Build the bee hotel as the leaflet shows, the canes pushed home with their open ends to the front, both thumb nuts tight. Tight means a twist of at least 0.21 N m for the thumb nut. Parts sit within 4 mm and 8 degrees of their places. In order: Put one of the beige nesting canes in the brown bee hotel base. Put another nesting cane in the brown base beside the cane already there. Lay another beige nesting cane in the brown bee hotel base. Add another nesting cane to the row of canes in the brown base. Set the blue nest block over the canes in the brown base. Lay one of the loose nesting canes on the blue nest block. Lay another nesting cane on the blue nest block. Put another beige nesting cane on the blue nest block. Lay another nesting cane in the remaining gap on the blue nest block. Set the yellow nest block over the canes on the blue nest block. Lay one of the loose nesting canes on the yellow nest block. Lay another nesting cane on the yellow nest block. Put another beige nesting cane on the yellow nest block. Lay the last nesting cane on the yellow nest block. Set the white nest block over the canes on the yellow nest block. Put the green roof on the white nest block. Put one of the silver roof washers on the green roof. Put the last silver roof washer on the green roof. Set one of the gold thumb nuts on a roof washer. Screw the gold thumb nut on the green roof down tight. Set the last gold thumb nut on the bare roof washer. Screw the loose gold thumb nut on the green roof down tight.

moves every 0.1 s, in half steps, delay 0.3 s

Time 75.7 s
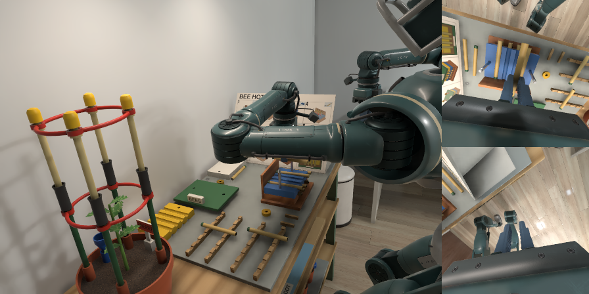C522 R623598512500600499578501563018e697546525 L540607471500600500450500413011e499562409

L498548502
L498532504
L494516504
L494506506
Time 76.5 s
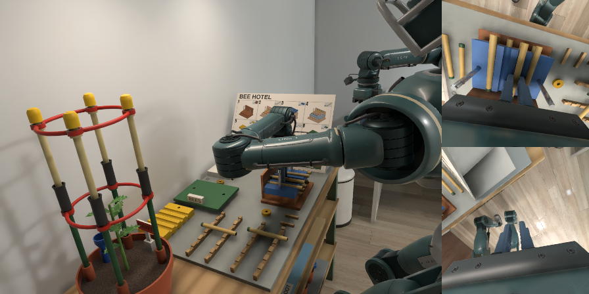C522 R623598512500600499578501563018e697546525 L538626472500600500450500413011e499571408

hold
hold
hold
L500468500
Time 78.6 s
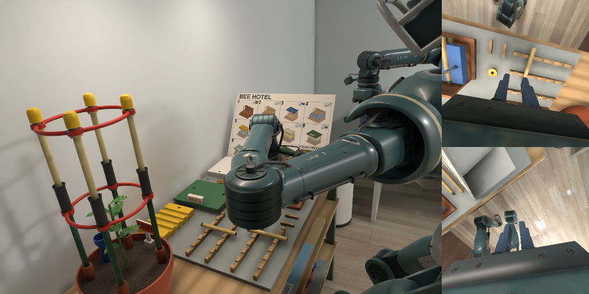C522 R623598512500600499578501563018e697546525 L518617424500600500449500414026e504564353

L500500498
hold
hold
hold
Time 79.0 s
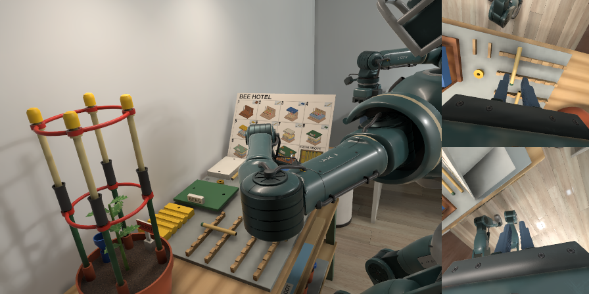C522 R623598512500600499578501563018e697546525 L515620418500600500448500415026e510562343

L498528500
L498554500
L498560502502498500500
L500552502
L500544500
L500536500
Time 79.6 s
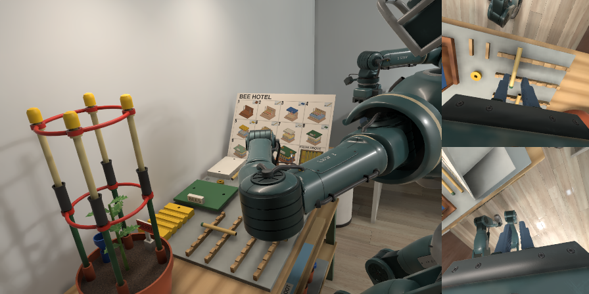C522 R623598512500600499578501563018e697546525 L515626418500600499448499414026e509563344

L500522500
L500512500
L500506500
hold
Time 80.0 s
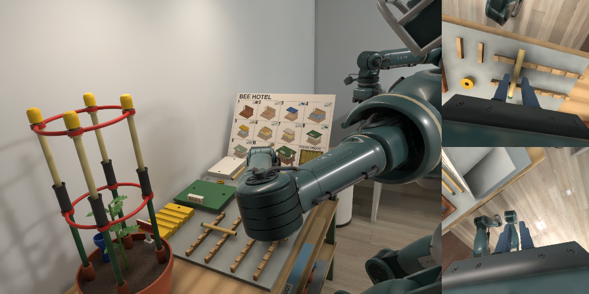C522 R623598512500600499578501563018e697546525 L515635418500600500449500414026e509564345

hold
L500500500500500500474
hold
hold
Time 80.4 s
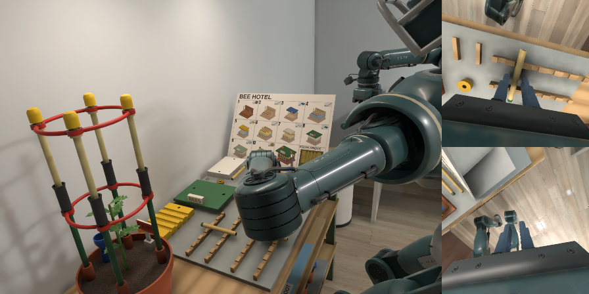C522 R623598512500600499578501563018e697546525 L515637418500600500449500414026e508564345

hold
hold
hold
hold
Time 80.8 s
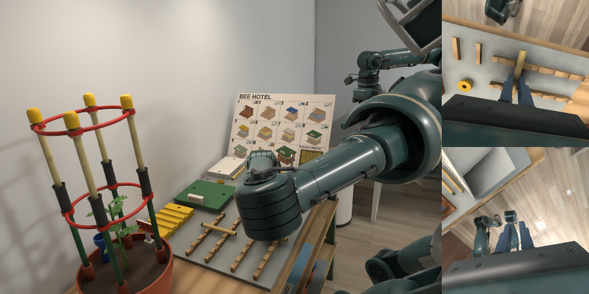C522 R623598512500600499578501563018e697546525 L515637418500600500449500414011e508564345

hold
L505468508
L512438523
L526430548
L539438569e457508583
L544442582e454502603
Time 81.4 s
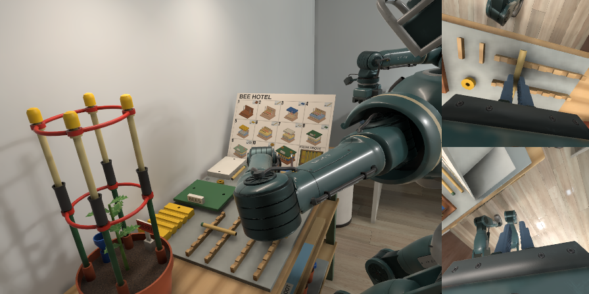C522 R623597511500600499578501563018e697546525 L515633419500600500449500414011e508564345

L544444584
L546446584
L546446584500498500500
L546444582
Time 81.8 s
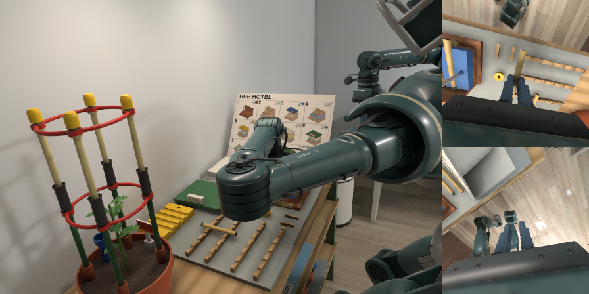C522 R623598512500600499578501563018e697546525 L523619434500600500449500414011e501565360

L544444582
L544444582
L544450582
L548466586e522476602
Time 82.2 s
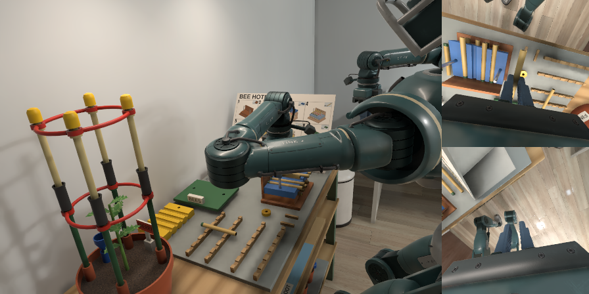C522 R623598512500600499578501563018e697546525 L533607452500600500450500414011e496564385

L544490582e529482595
L530530554
L514556525
L503546508
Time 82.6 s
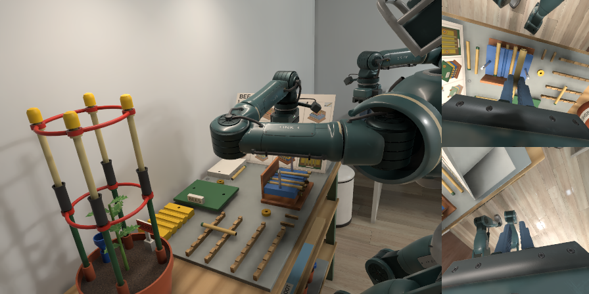C522 R623598512500600500578501563018e697546525 L542599470500600499450499414011e499559408

L500518502
hold
hold
L500534498
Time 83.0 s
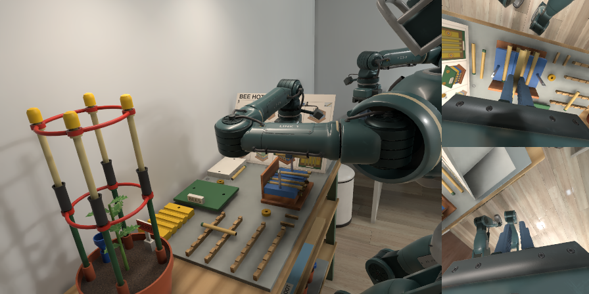C522 R623598511500600499578501563018e697545525 L545607475500600500450500414011e501561416

L502568500
L500578500
L500566500
L498548500
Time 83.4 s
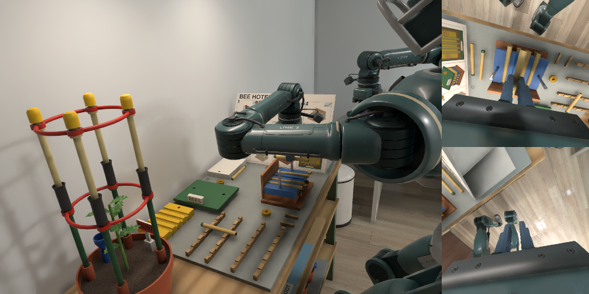C522 R623598511500600499578501563018e697545525 L545612475500600500450500414011e501563416

L496532502
L494516504
L494506506
L496502504
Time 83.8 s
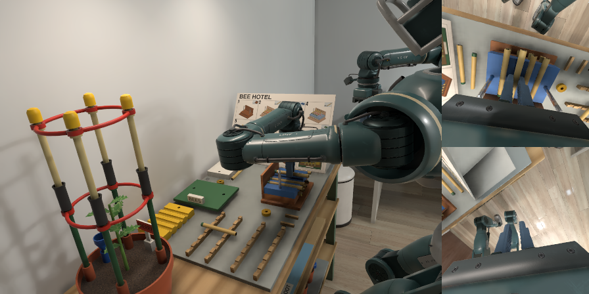C522 R623597512500600499578501563018e697545525 L545624475500600500450500414011e501570415

L500500502500500500510
L500500500500500500507
hold
hold
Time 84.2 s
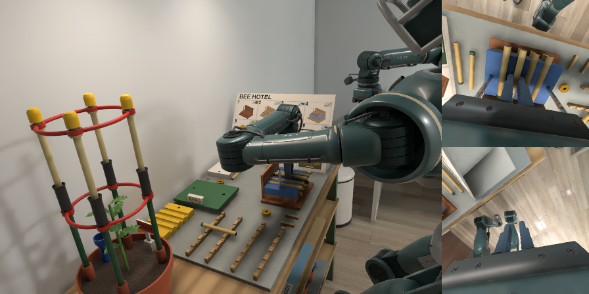C522 R623598512500600499578501563018e697545525 L544626476500600500450500414011e501571415

hold
hold
hold
hold
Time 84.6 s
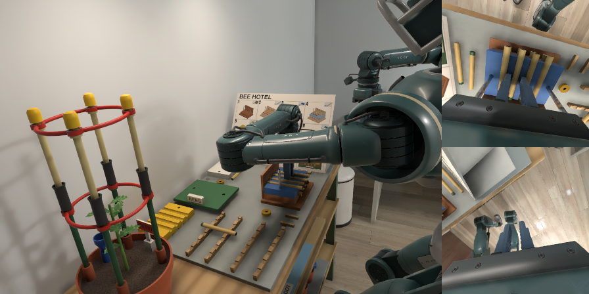C522 R623598512500600499578501563018e697545525 L544626476500600500450500414020e501571415

L498466500
L490434497500500500540
L465426491500500500540
L437442483500500500540
L414468475500500500537
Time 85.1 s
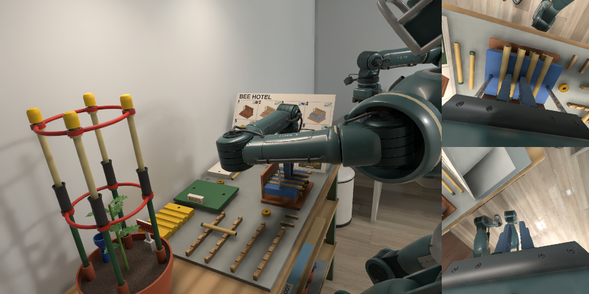C522 R623598512500600499578501563018e697545525 L544624476500600500450500414018e501570415

L404492472
L402506472
L400510472
L400510472
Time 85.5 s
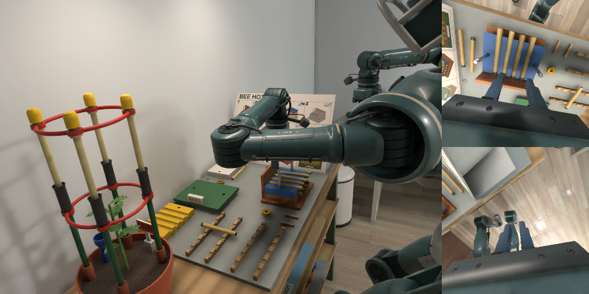C522 R623598512500600499578501563018e697545525 L532611473500600500450500414050e498564406

L400510472
L400510472
L400508470
L398508470e498492472
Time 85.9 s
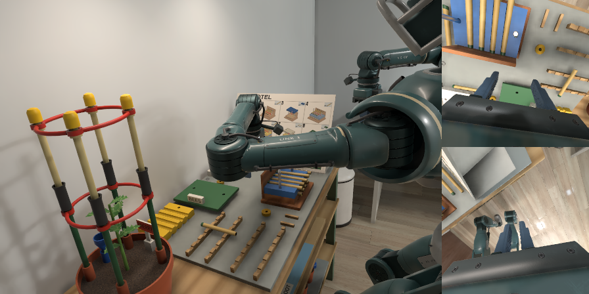C522 R623598512500600499578501563018e697545525 L511613466501600500450500414069e496565393

L400510472500502502500
L400508474
L400508472
L400510472
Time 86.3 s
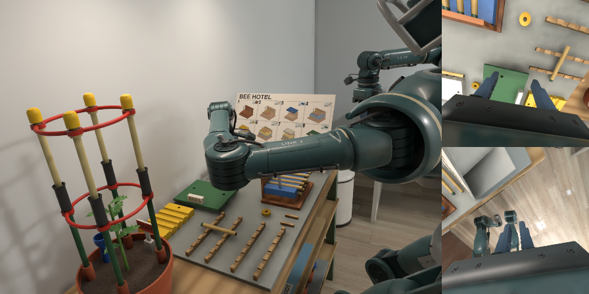C522 R623598511500600499578501563018e697546525 L490615460501600500449500414069e496565385

L400508472498500502500
L400508472
L400508472
L412508475
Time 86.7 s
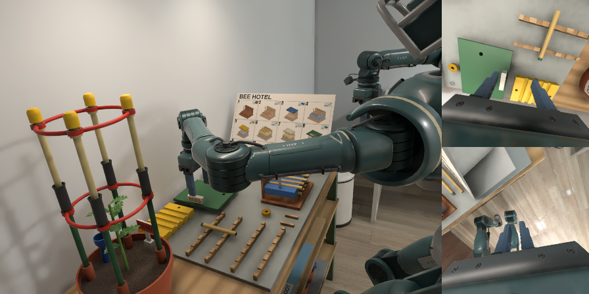C522 R623597512500600499578501563018e697546525 L469617453501600500449501414069e496565383

L427506480
L457504491
hold
hold
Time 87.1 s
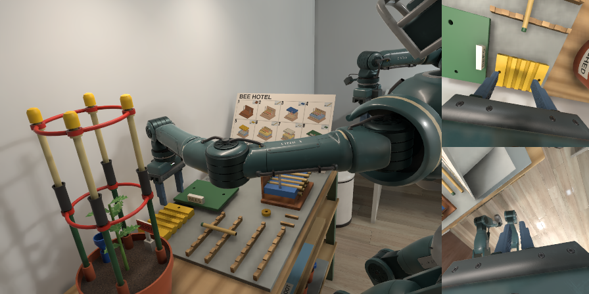C522 R623598512500600499578501563018e697546525 L449618447500600500449500414069e496566389

hold
L502530500
L502558502
L504568502
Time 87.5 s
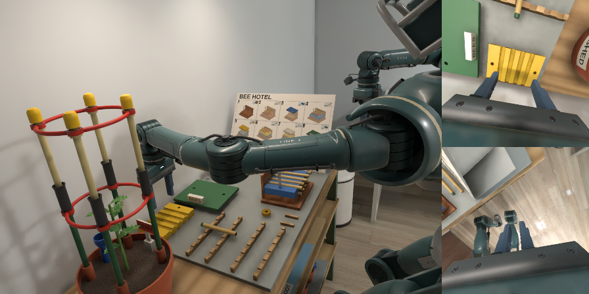C522 R623598512500600499578501563018e697546525 L443619446500600500449500414069e496566392

L504556504
L502542502
L500530500
L500520500
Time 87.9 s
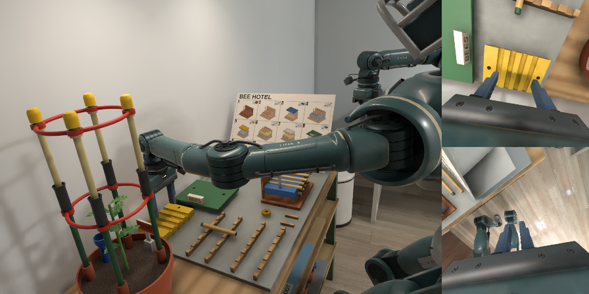C522 R623598512500600499578501563018e697546525 L443628446500600500449500414069e496569392

L500512502
L500506502
hold
hold
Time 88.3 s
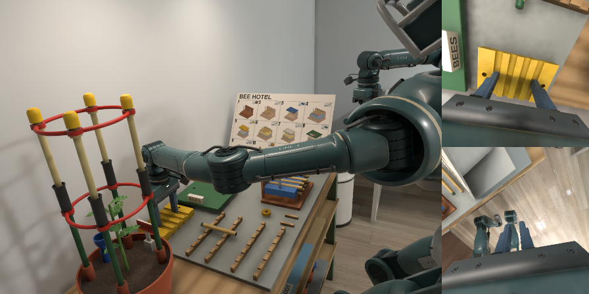C522 R623598512500600499578501563018e697546525 L444635446500600500449499414069e496572393

L500500500500500498460
L500500500500500498460
L502500500500500500460
L500500500500500500490
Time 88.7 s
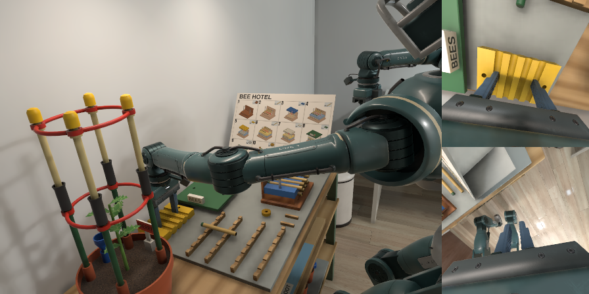C522 R623598512500600499578501563018e697546525 L444636446500600500449500414069e496572393

L500500500500500500490
L500500500500500500490
hold
hold
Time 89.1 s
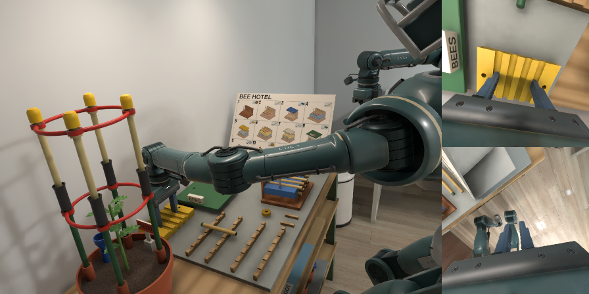C522 R623598512500600499578501563018e697546525 L444636446500600500449500414064e496572394

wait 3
L500464500
L500428500
L500398500
L504394500
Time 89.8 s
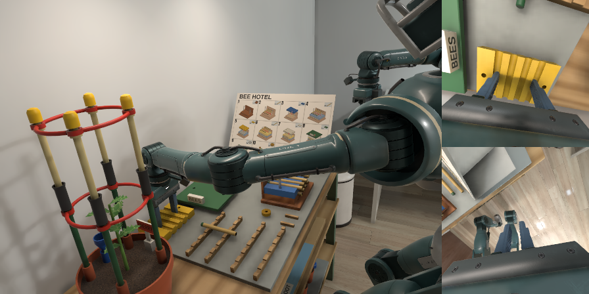C522 R623598512500600499578501563018e697546525 L444636446500600500449500414064e496572394

L522398506
L543410509
L571438518
L590464523500498500500
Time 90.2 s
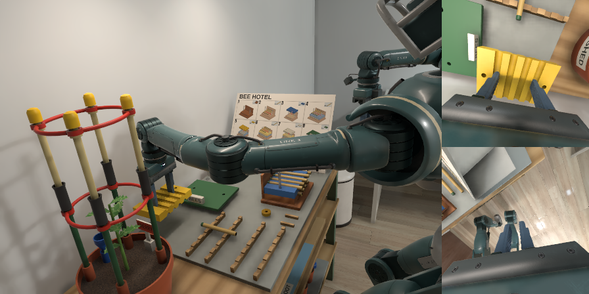C522 R623598512500600499578501563018e697546525 L445615446500600500449500414064e496565392

L602484526
L606490528
L608496528
L606496528
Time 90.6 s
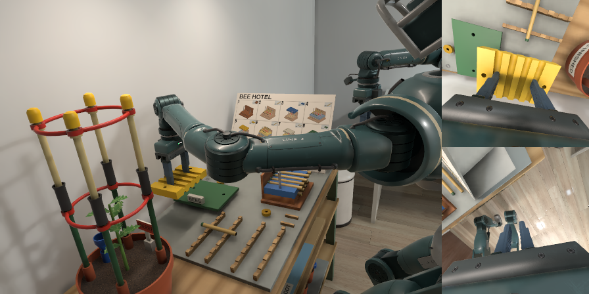C522 R623598512500600499578501563018e697546525 L460604451499600500449499414064e496561387

L608496528e500496506
L606494528e501490516
L606494528
L604494526
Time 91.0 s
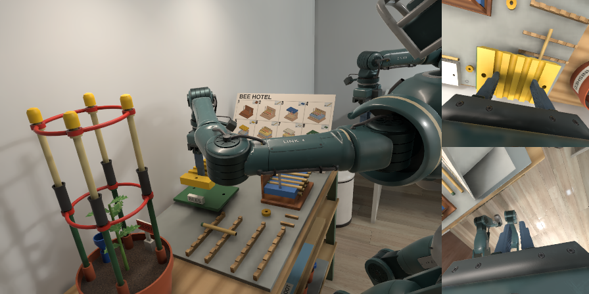C522 R623598512500600499578501563018e697546525 L482602457499600499449499414064e496562385

L604492528502500498500
L606494528
L606494528
L604494526
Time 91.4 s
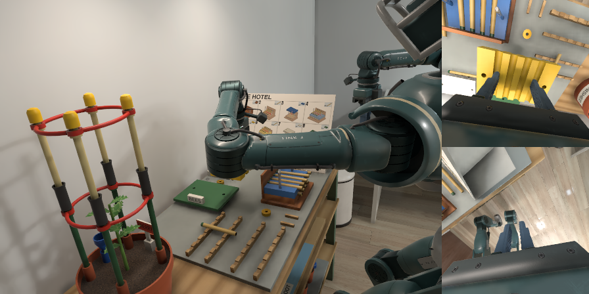C522 R623597512500600499578501563018e697547525 L504601463499600499450499414064e496560389

L604494526
L600496526
L581512522e514494553
L557530514
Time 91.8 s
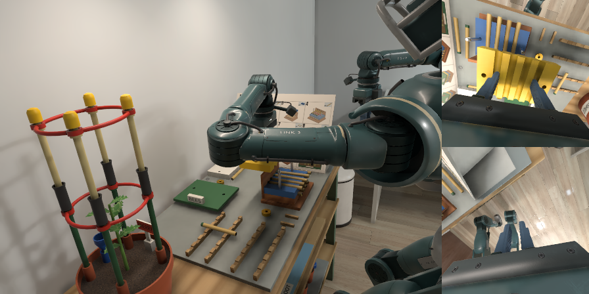C522 R623598512500600499578501563018e697547525 L529599470500600500450500414064e498559404

L530526506
hold
hold
hold
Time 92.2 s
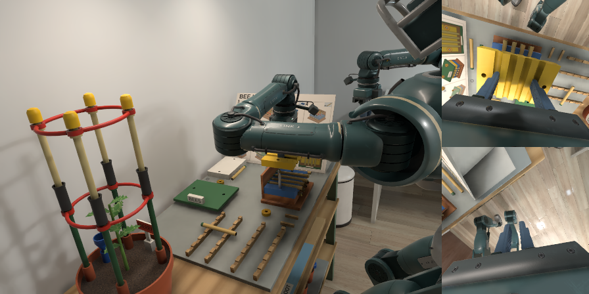C522 R623598512500600499578501563018e697546525 L542603473500600500450499414064e500559412

L498504502498500498500
L498508504
L498506504498500500500
hold
hold
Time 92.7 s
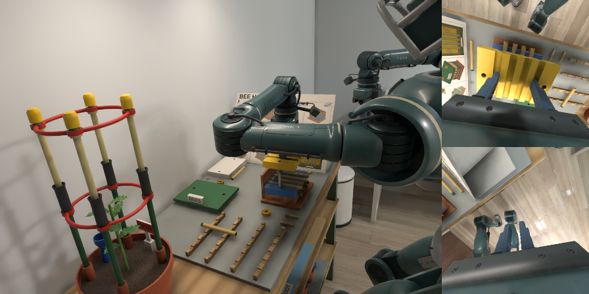C522 R623598512500600499578501563018e697546525 L542604473500600499450500414064e500560413

hold
L500504498
L500510498
L500516498
L500516500
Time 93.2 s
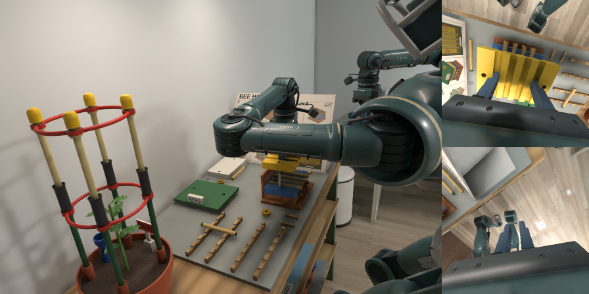C522 R623598512500600499578501563018e697546525 L542605474500600498450499414064e500560413

L500514500
L500510500
hold
L502504500
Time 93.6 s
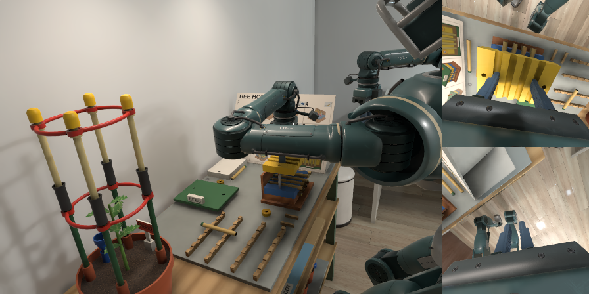C522 R623598512500600499578501563018e697546525 L542607474501600499450499414064e500561413

hold
hold
L502502500
L502500502
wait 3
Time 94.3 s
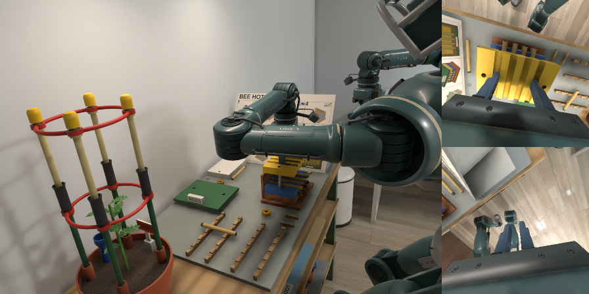C522 R623598511500600499578501563018e697546525 L542608474500600499450499414064e500562413

hold
L500500500
L500502500
hold
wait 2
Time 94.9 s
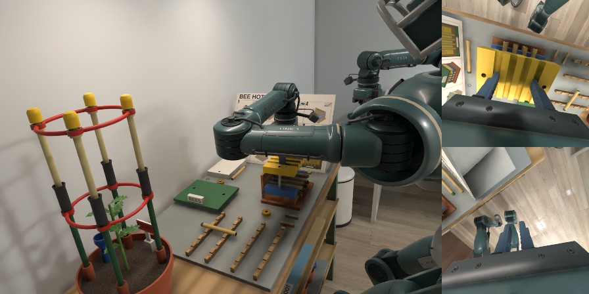C522 R623598512500600499578501563018e697546525 L542609474500600498450499414064e500562413

L500518498
L500538498
L500548500500500498500
L502546500
L502536500
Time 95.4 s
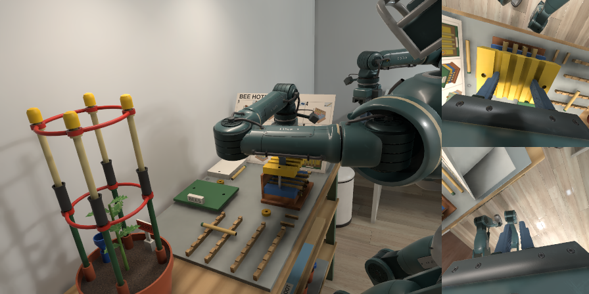C522 R623598512500600499578501563018e697546525 L542610474500600499450499414064e500563413

L502524498
L502516498
L502512498500500500510
L502506500500500500505
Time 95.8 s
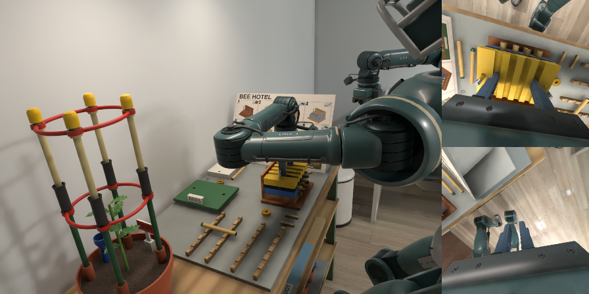C522 R623598512500600499578501563018e697546525 L542620474501600499450499414064e500568412

L500502500
L500502500498500500497
hold
hold
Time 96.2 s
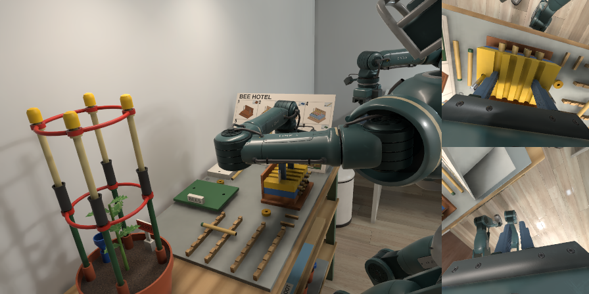C522 R623597511500600499578501563018e697546525 L542622474500600499450499414069e500569412

L498464500
L494428496500500500460
L479412482
L459424465502500502500
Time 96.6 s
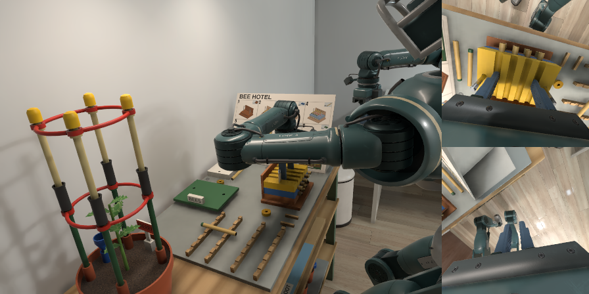C522 R623598512500600499578501563018e697546525 L542622474501600499450499414066e500569412

L434460449502500504500
L421498436502500504500
L415520431502500504500e486506391
L415526431502502504500
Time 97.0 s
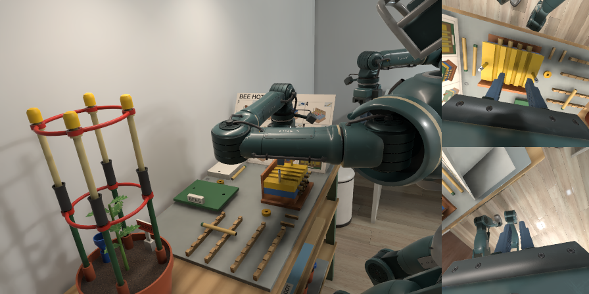C522 R623598512500600499578501563018e697546525 L538606470500600499450500414040e498562407

L415528431502502504500
L415528431502500504500
L415526431504500506500
L415526431
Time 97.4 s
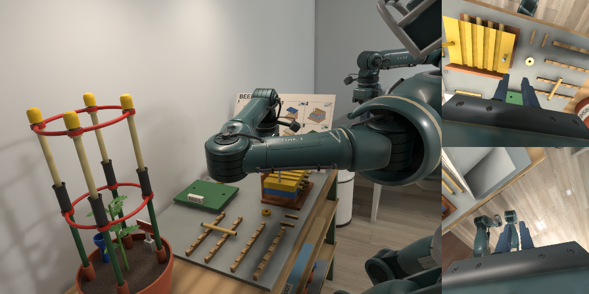C522 R623597512500600499578501563018e697546525 L521608456497600501449500414026e496563386

L415526433502502504500
L417526435502502504500
L424524440502500504500
L436520447502500504500
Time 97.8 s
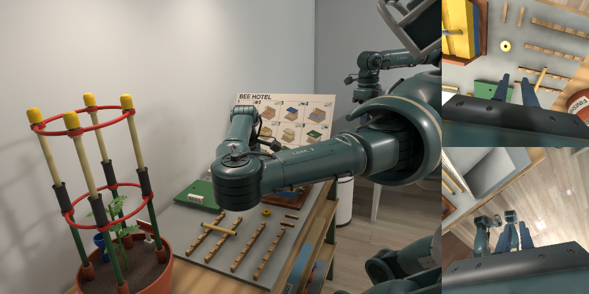C522 R623598512500600499578501563018e697546525 L503614441494600503449500414026e499565364

L462512469
L487504489
hold
hold
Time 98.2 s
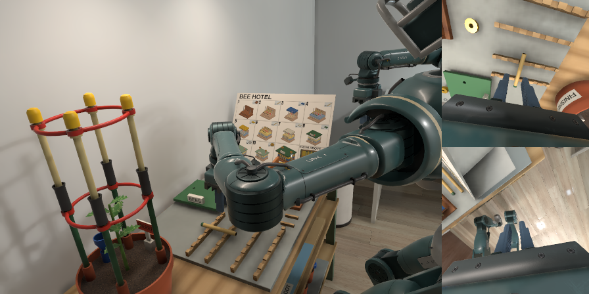C522 R623598512500600499578501563018e697546525 L487619428492600505448500414026e505565351

hold
L500500502
L500514502
L498542502
L498558500500498500500
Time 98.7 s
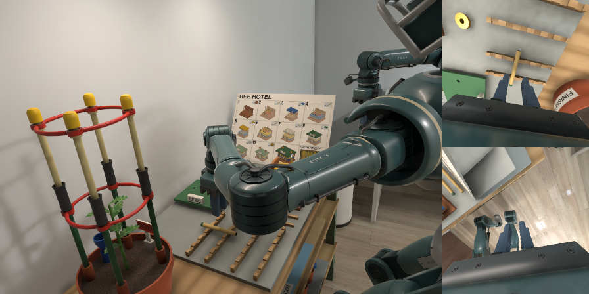C522 R623598512500600499578501563018e697546525 L485620426491600505448500415026e505565350

L500558500
L500548502
L500540502
L500528500
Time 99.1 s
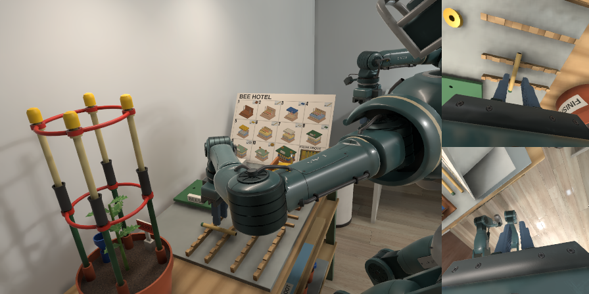C522 R623598512500600499578501563018e697546525 L485628426491600505449500414026e505566351

L500518498
L500510500
hold
hold
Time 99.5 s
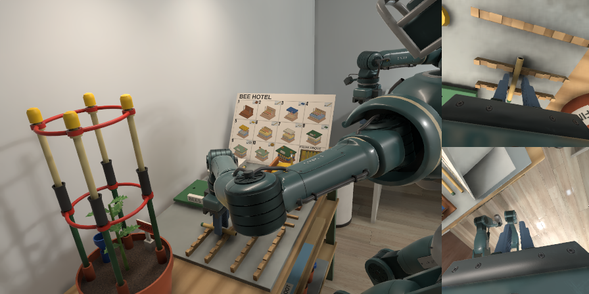C522 R623598512500600499578501563018e697546525 L485636426491599505449500414026e505567352

L500498500502500500474
hold
L500500500500500500500
hold
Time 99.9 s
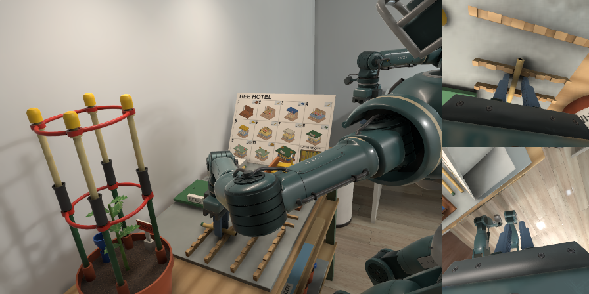C522 R623598512500600499578501563018e697546525 L485637427491599505449500414026e505567352

hold
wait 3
L508472503
L521444512
L546440528
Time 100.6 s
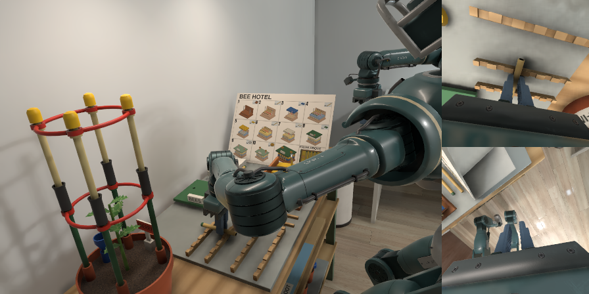C522 R623598512500600499578501563018e697546525 L485637427491599505449500414011e505567352

L569452541
L579460548e479496544
L581460548e478494552
L581460548e477494558
